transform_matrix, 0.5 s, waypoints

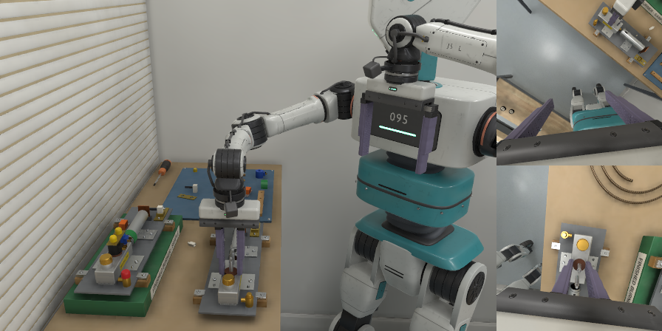R 568 -128 63, 0 0 -100, 71 -70 0, 29. L 291 78 324, 0 0 -100, 0 -100 0, 128. Base. Camera 1098 562 664, -60 -71 -37, -76 65 0
right matrix: 0.701 0.714 -0.002 0.568 0.714 -0.701 -0.005 -0.128 -0.004 0.002 -1.000 0.063; gripper: 0.029
left matrix: 1.000 0.000 0.000 0.291 0.000 -1.000 0.000 0.078 0.000 0.000 -1.000 0.324; gripper: 0.128
base: 0.000 0.000 0.000

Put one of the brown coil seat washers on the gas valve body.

right matrix: 0.701 0.713 0.000 0.568 0.713 -0.701 -0.005 -0.128 -0.004 0.003 -1.000 0.061; gripper: 0.042
